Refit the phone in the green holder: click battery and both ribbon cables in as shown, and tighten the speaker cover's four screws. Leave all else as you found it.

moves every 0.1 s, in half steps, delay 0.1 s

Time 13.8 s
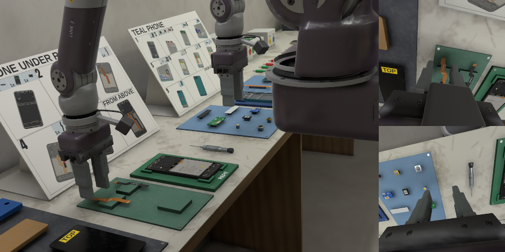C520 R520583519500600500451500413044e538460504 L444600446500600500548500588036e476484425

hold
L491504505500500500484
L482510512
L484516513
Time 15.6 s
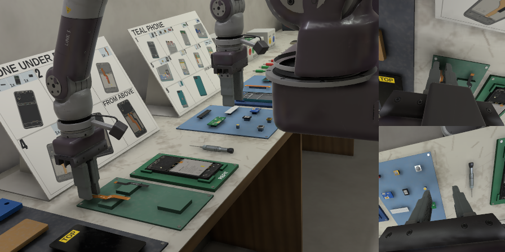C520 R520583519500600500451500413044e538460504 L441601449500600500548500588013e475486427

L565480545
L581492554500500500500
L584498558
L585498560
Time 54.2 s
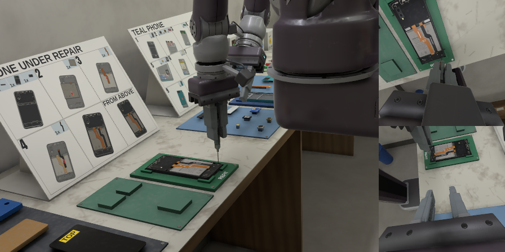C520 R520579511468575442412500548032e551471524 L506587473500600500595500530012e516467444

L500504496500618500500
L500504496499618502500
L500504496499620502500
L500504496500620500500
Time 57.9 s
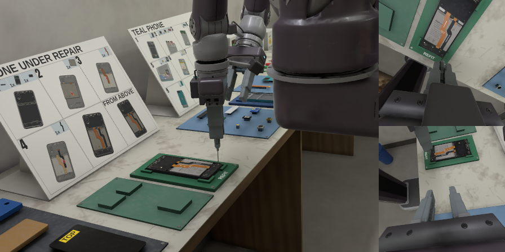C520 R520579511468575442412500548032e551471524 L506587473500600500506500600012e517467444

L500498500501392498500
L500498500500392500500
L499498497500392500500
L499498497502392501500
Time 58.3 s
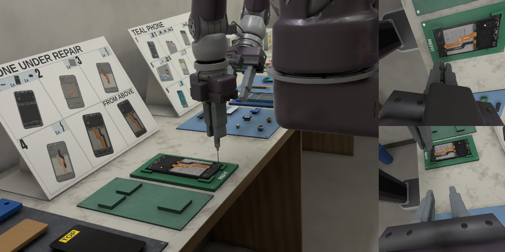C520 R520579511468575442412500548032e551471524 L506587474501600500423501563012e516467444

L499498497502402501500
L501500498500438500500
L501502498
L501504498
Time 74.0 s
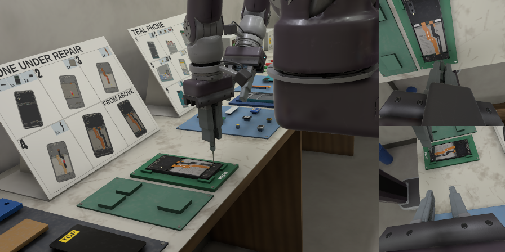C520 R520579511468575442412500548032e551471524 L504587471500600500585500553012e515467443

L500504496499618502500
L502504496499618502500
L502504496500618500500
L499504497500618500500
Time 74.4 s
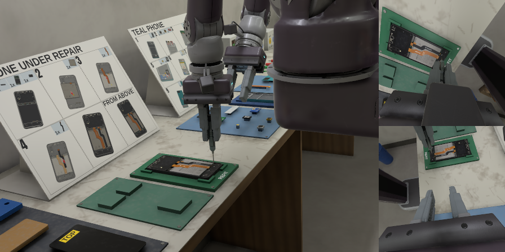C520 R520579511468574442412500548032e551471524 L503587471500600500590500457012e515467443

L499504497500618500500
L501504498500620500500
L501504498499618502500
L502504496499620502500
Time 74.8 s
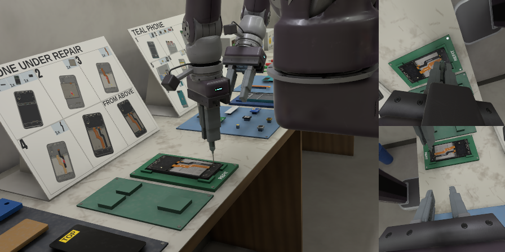C520 R520579511468575442412500548032e551471524 L503587471500600500533500406012e514467443

L502504496500620500500
L502504496500618500500
L502504496500610500500
L502504496500570500500
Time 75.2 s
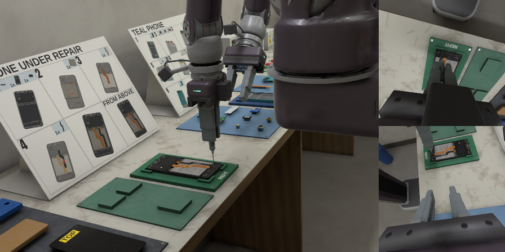C520 R520579511468575442412500548032e551471524 L503587472500600500448500415012e514467443

hold
hold
hold
L502498496
L501494498500494500500
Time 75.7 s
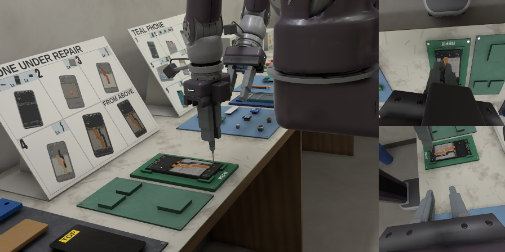C520 R520579511468575442412500548032e551471524 L503587472500600500432500427012e514467443

L499494497500452500500
L499496497500406500500
L502498496501388498500
L502498496501384498500
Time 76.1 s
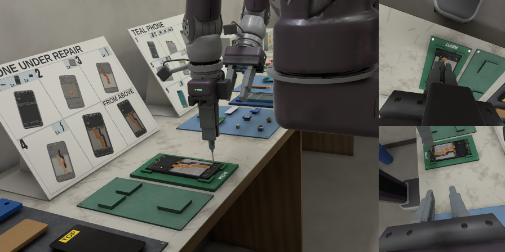C520 R520579511468575442412500548032e551471524 L503587471500600500474500404012e515466443

L502498496500384500500
L502498496500384500500
L502498496500384500500
L502498496500384500500
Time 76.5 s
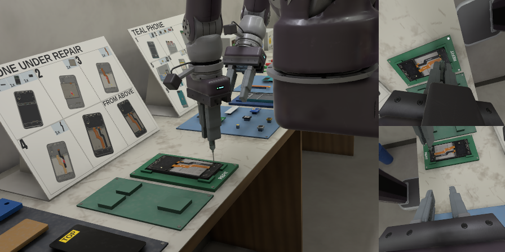C520 R520579511468574442412500548032e551471524 L503587471500600500567500426012e515466442

L501498498500384500500
L501500498500384500500
L502500496500384500500
L503498497501384498500
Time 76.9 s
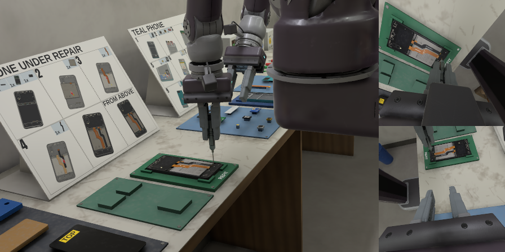C520 R520579511468575442412500548032e551471524 L503587471500600500600500495012e515466442

L503498499503382499500
L501498498500384500500
L501498498500384500500
L501498498500384500500
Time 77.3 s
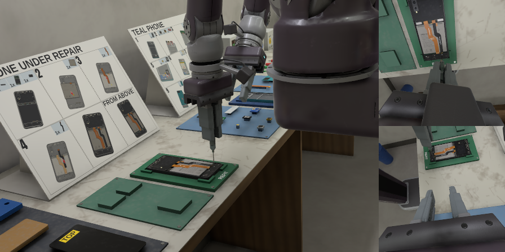C520 R520579511468575442412500548032e551471524 L504587471500600500557500582012e515466442

L501500498500384500500
L501500498502382501500
L501498498502384501500
L501498498501384498500
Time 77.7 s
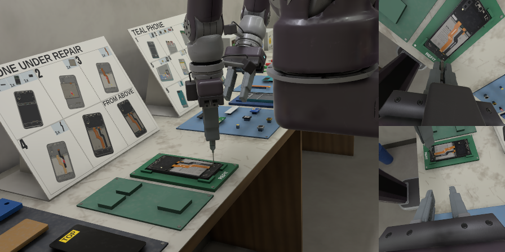C520 R520579511468574442412500548032e551471524 L504587471500600500482500598012e515467443

L501498498501382498500
L499498497500382500500
L499498497500384500500
L501498498500392500500
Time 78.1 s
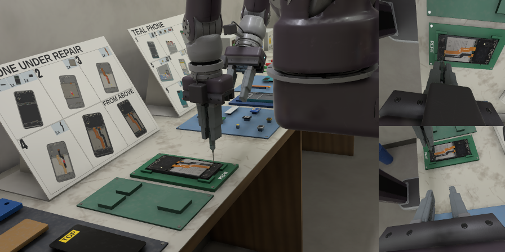C520 R520579511468575442412500548032e551471524 L503587472501600500412501547012e515467442

L501500498499434502500
L501502498501476503500
L501504498
L502506496500508500500
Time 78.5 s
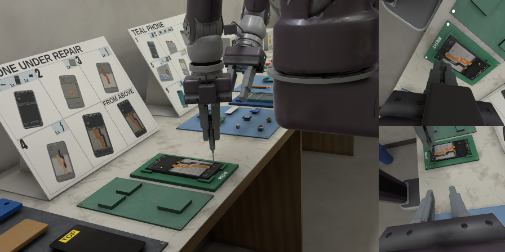C520 R520579511468574442412500548032e551471524 L503587472500600500400500508012e515467443

L502504496500550500500
L502504494500596500500
L502504494498616499500
L502504496498618499500
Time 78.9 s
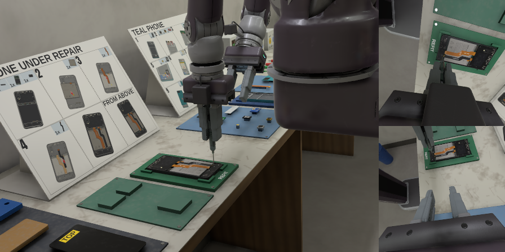C520 R520579511468574442412500548032e551471524 L504587472499600500415499553012e515467443

L502504496500618500500
L502504494500618500500
L501504494500620500500
L500504496498618499500
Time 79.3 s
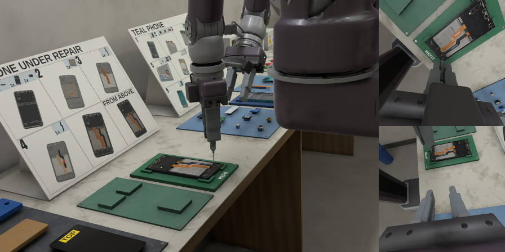C520 R520579511468575442412500548032e551471524 L504587471499600500488500599012e515467443

L500504496497620501500
L502504496499620502500
L502504494500620500500
L500504496498618499500
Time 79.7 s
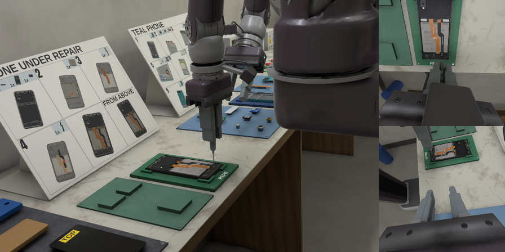C520 R520579511468574442412500548032e551471524 L504587471499600500578500562012e515467443

L500504496498618499500
L500504496500618500500
L500504496500618500500
L500504496500620500500
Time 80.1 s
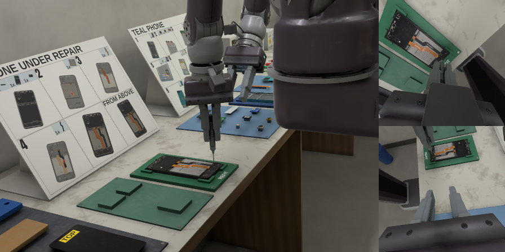C520 R520579511468575442412500548032e551471524 L503587471500600500599500489012e515467443

L500504496499620502500
L499504497499618502500
L501504498500620500500
L501504498500620500500
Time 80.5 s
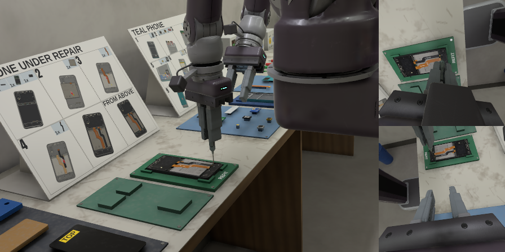C520 R520579511468575442412500548032e551471524 L503587471500600500553500415012e514467443

L502504496500618500500
L502504496500620500500
L501504498500618500500
L501504498499610502500
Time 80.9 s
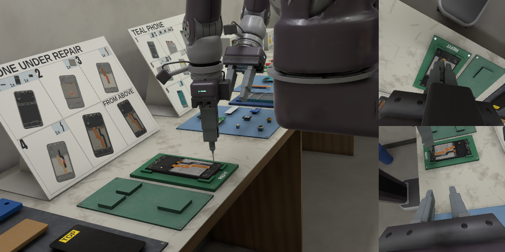C520 R520579511468575442412500548032e551471524 L503587471500600500457500410012e514467443

L502504496500570500500
L502504496500524500500
L502504496500506500500
hold
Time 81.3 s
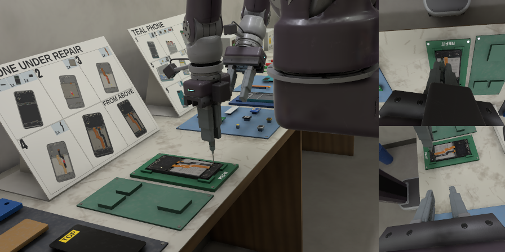C520 R520579511468575442412500548032e551471524 L503587472500600500432500427012e514467443

hold
L501498498
L501494498500494500500
L501494498500454500500
L500496496500414500500
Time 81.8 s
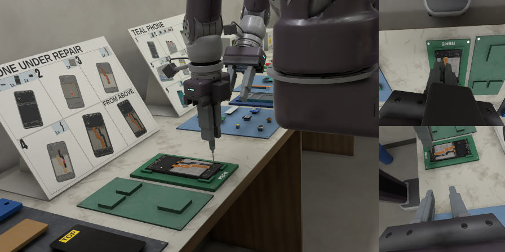C520 R520579511468574442412500548032e551471524 L503587472500600500444500417012e515467443

L500496496500396500500
L501498498500392500500
L501498498500394500500
L502498496502394501500
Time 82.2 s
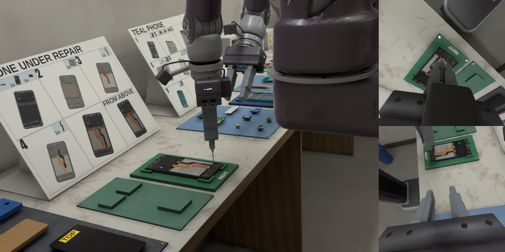C520 R520579511468575442412500548032e551471524 L503587471500600500521500402012e515466442

L502500496502392501500
L502500496501392498500
L502498496501394498500
L502498496500394500500
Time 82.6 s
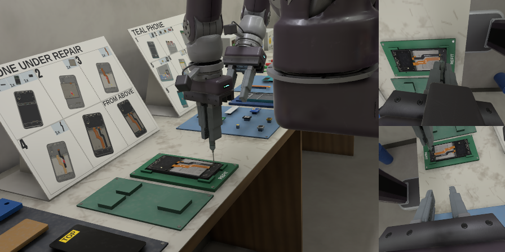C520 R520579511468575442412500548032e551471524 L503587471500600500586500449012e515466442

L502498496500392500500
L501498498500392500500
L503498499500392500500
L503500499501392498500
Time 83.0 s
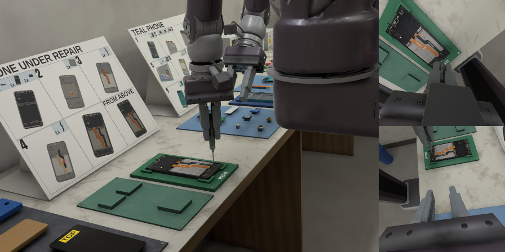C520 R520579511468575442412500548032e551471524 L504587471500600499596500529012e515466442

L501500498503392499500
L501498498502392501500
L502498496500392500500
L501498498500392500500
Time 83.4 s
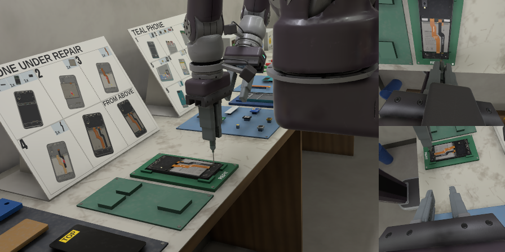C520 R520579511468575442412500548032e551471524 L504587471500600500543500590012e515466442

L501498498500392500500
L501498498500394500500
L501498498502394501500
L501498498502392501500
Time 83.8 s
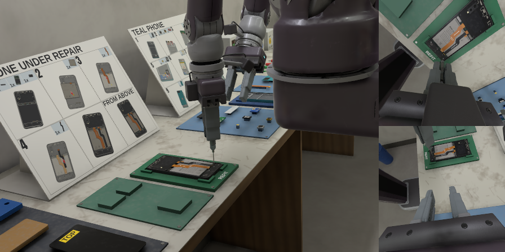C520 R520579511468574442412500548032e551471524 L504587471500600499472501596012e515467442

L501498498501392498500
L499498497501392498500
L499500497500390500500
L499500497500400500500
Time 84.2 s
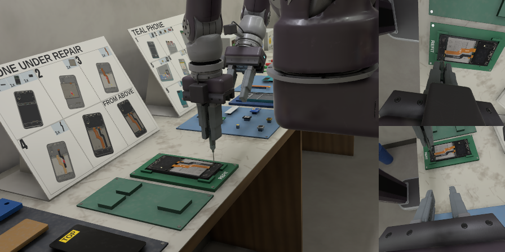C520 R520579511468575442412500548032e551471524 L503587471501600500410501544012e515467442

L501500498502440501500
L501500498
L502504496500496500500
L502508496500508500500
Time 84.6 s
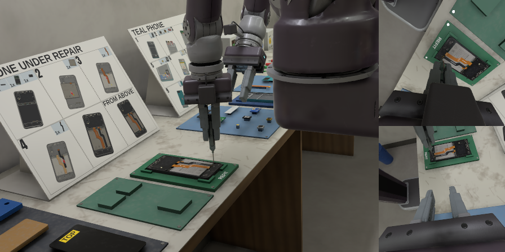C520 R520579511468574442412500548032e551471524 L503587472500600500400500508012e515467442

L502506496500550500500
L502506496500594500500
L502506494500614500500
L502506494499620502500
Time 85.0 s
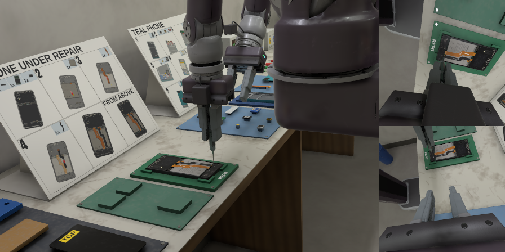C520 R520579511468574442412500548032e551471524 L504587472500600500421500561012e515467443

L502506494497620501500
L502506494498618499500
L502506494498620499500
L501506494500620500500
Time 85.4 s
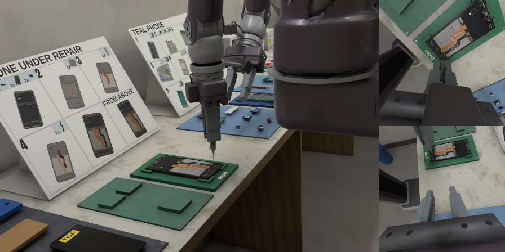C520 R520579511468575442412500548032e551471524 L504587471500600500500500600012e515467443

L501506494500618500500
L501506494497618501500
L501506494497618501500
L500506496498620499500
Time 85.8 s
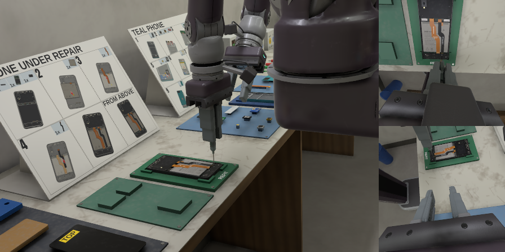C520 R520579511468575442412500548032e551471524 L504587471499600500570500572012e515467443

L500506496498622499500
L500506496500620500500
L501506494500620500500
L500506496499618502500
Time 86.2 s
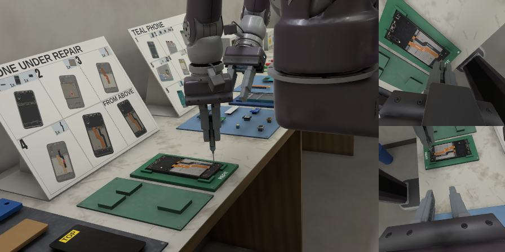C520 R520579511468575442412500548032e551471524 L503587471500600500599500489012e514467442

L502506496499618502500
L502506496499620502500
L500506496500620500500
L500506496498620499500
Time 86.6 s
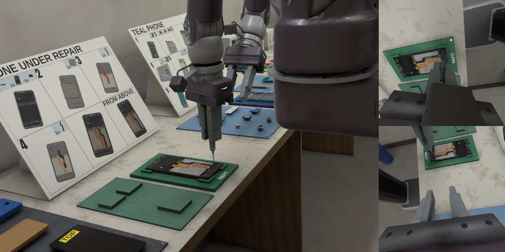C520 R520579511468575442412500548032e551471524 L503587471500600501554501416012e515467443

L502506496499620502500
L502506496500618500500
L502506496500622500500
L502506496500612500500
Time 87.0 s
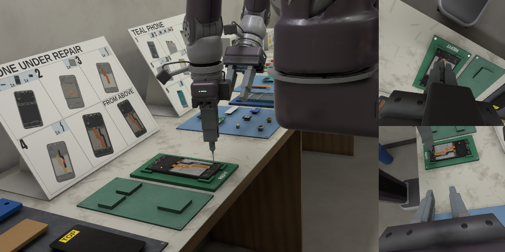C520 R520579511468575442412500548032e551471524 L503587471500600500467500405012e514467443

L502506496500568500500
L502506496500526500500
hold
hold
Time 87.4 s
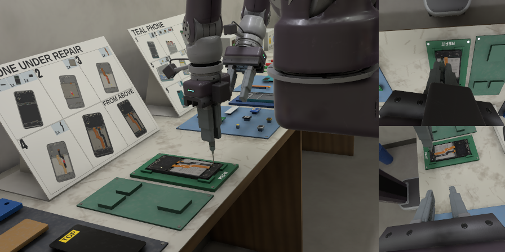C520 R520579511468575442412500548032e551471524 L503587471500600501432500427012e514467443

L502500496
L501494498500494500500
L501494498498454499500
L500494496500412500500
L501498494500396500500
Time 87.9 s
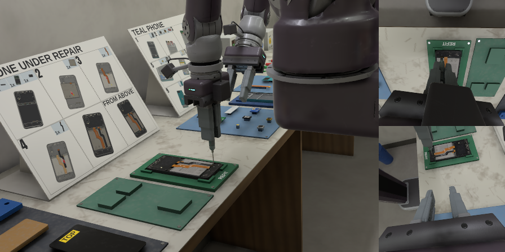C520 R520579511468575442412500548032e551471524 L503587472500600500444500417012e514467442

L499498493500392500500
L498498495500392500500
L499498493500392500500
L499498493500392500500
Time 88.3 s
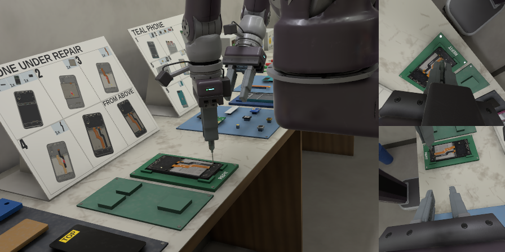C520 R520579511468575442412500548032e551471524 L503587471500600500532500405012e514466442

L499498493500390500500
L499500491500392500500
L498500490500390500500
L497498492502390501500
